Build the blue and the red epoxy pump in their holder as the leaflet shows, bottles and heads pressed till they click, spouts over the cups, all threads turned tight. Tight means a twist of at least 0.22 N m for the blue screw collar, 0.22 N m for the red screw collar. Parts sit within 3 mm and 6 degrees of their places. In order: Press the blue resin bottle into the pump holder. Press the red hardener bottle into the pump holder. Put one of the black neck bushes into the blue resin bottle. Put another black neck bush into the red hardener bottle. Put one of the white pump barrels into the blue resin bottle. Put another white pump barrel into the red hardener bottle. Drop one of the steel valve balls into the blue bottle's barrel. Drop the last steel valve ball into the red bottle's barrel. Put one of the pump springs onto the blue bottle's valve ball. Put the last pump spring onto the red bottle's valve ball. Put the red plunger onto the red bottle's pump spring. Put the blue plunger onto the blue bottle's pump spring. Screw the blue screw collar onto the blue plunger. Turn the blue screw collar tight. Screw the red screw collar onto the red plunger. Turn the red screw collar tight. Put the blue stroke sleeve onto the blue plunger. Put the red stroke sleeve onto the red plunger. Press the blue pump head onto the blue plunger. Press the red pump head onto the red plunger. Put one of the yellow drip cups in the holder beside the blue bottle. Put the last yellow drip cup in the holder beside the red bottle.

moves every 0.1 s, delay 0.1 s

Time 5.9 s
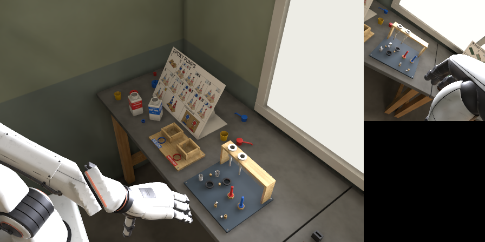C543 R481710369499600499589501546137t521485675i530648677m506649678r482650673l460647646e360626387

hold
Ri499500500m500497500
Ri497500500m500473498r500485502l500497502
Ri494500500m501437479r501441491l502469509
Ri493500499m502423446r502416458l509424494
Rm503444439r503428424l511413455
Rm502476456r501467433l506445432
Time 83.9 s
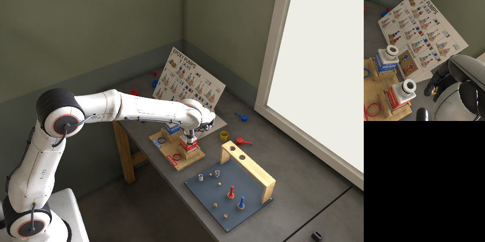C543 R515741476502600504531495595015t524541655i524592657m509562605r486557594l469555585e426632396

R515532456500505500500
R511541465499504500500
R507545475499502500500
R503541486
R501530493
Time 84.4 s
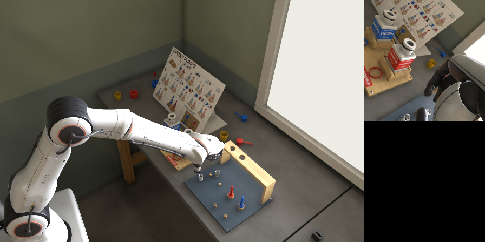C543 R521761457502600504537495593015t524541655i524592657m509562605r486557594l469555585e436637393

R499515498
hold
hold
hold
hold
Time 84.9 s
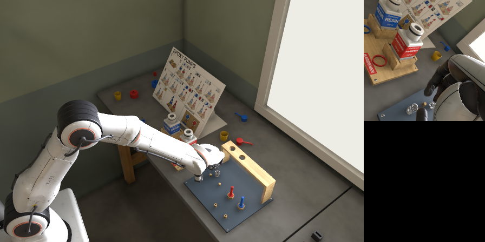C543 R521767456502600504537496593015t524541655i524592657m509562605r486557594l469555585e437638394

R500499500500501500500
R500504500
R499514500
R499519500
R499518500500501500500
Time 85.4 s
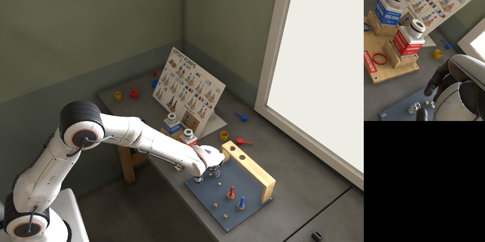C543 R521772456502600504538496592015t524541655i524592657m509562605r486557594l469555585e440640395

R499514500
R498513499
R499509499
R500504499
hold
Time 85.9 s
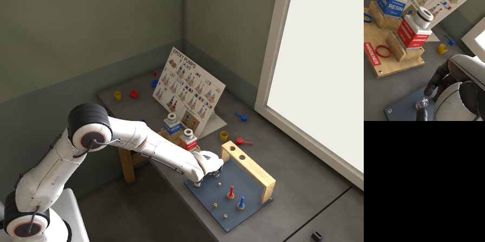C543 R521778457502600504539496592015t524541655i524592657m509562605r486557594l469555585e443643396

hold
R499499499
hold
hold
R499499500
hold
R499499500
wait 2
Rt501505500i501494500
hold
Rt500504500i501494499
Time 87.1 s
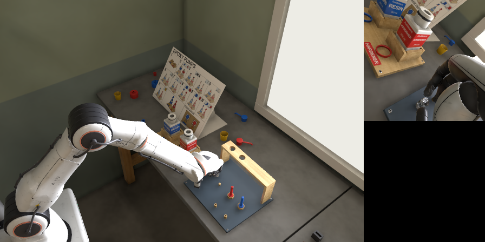C543 R521778457502600504539496592009t525544655i525588657m509562605r486557594l469555585e443643396

Rt500502500i501494499
Rt500502500i501495500
Rt500502500i500495500
Rt500500499i500499499
Rt500502498i500498498m500500497r500500498l501500498
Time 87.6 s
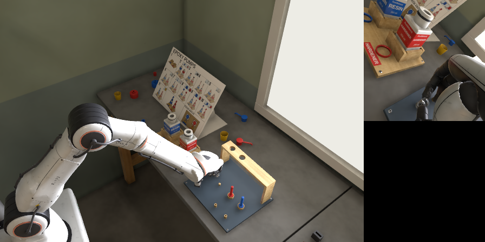C543 R521778457502600504539496592005t525546655i525583657m509562605r486557594l469555585e443643396

Rt501504497i501496497m500499495r500500496l501501496
hold
R499489500t500506499i501494498m500500495r500500496l501501496
R498472501m500500495r499500496l501501496
R496454506500502500500r499500496
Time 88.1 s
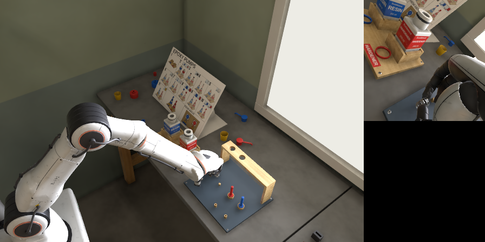C543 R521773457502600504539495592004t524547654i526582656m509562598r486557588l470557579e440640395

R492444513500505500500m500500496r500501496l500501497
R487444522500508500500m500500496r500501496l500501497
R483452532500510500500
R481464536500511500500m500501496r500501496l500501497
R482476535499511500500
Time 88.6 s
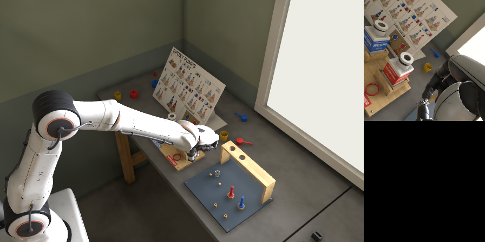C543 R515749469503600504551495586004t524547654i526582656m509561593r486558583l470558575e425631394

R483482532500510500500
R485485529501510500500m500502498r499502498l500501498
R486489524500509500500
R487491523500508500500
R487491522500507500500
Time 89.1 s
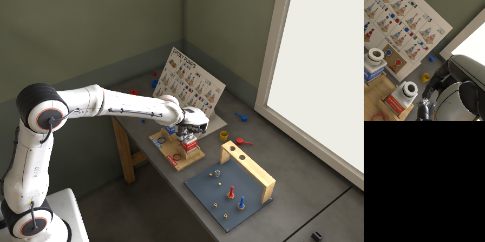C543 R507741486504600503567495574005t524547654i526582656m509564589r486560579l469560572e415628399

R488492522500507500500
R488493522501508500500
R487495522501508500500
R486495525500508500500
R485496528500510500500
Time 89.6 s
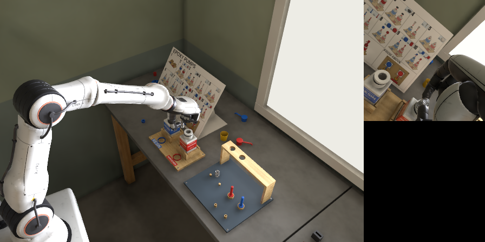C543 R500737499504600503577495563005t524547654i526582656m509564589r486560579l469560572e413629404

R482498534500512500500
R478501541500514499500
R479507540500513499500
R484514530500510499500
R490514517500506500500
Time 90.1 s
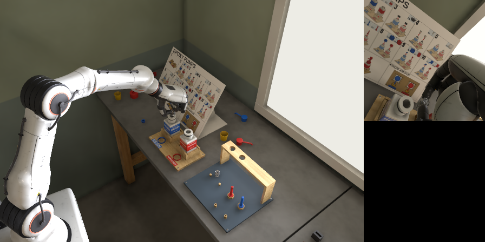C543 R491741519505600501590495544005t524547654i526582656m509564589r486560579l469560572e412635418

R496507506
Rt502506498r500501500
hold
hold
hold
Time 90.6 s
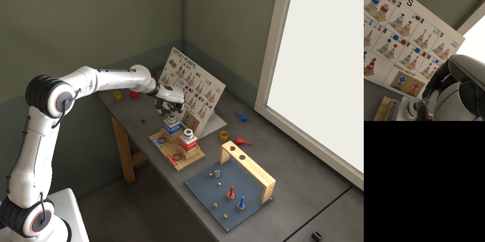C543 R490743521505600501590495543005t525547654i526582656m509564589r486561579l469560572e412636420

hold
hold
R500499498
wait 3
R500499499501500500500
R500501499502500499500
R500503499502500499500
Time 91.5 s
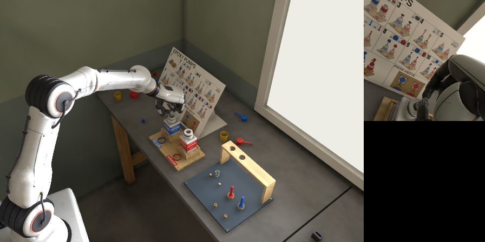C543 R490743521505600503590494543005t525547654i526582656m509564589r486561579l469560572e412636420

R499504499
R500504499
R500505499
R500504499
R500504498
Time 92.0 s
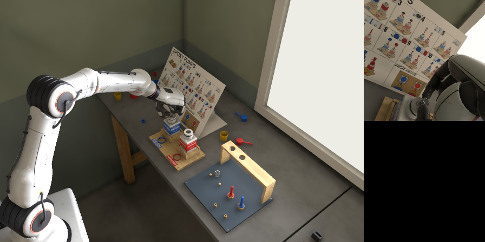C543 R490746521505600503590494543005t525547654i526582656m509564589r486561579l469560572e413637420

R499502498501500500500
hold
R500499499
R500499499
Rt501505498i501495498
Rt500502499i500498499
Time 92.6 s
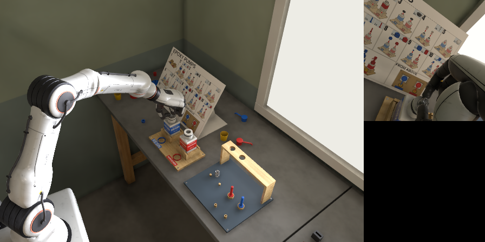C543 R490747521505600504590494543005t525547654i526582656m509564589r486561579l469560572e413637420

Rt500499500i500501500
Rt500499500
Rt500498500i500502500
Rt500498500i500502500
Rt500496500i499504500
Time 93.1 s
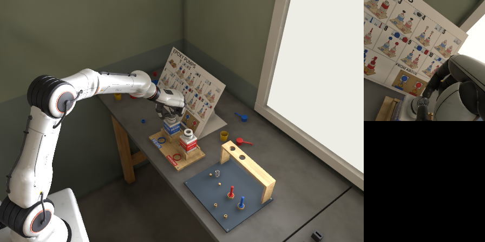C543 R490747521505600504590494543008t525545655i526584657m509564589r486561579l469560572e413637420

Rt500495500i499507500m500498507r500498506l501498505
Rt500497500m500497510r500498505l500498504
Rt500499500m500498512r500497510l501497508
Rm499500509l500499504
Rm499500506r500500505
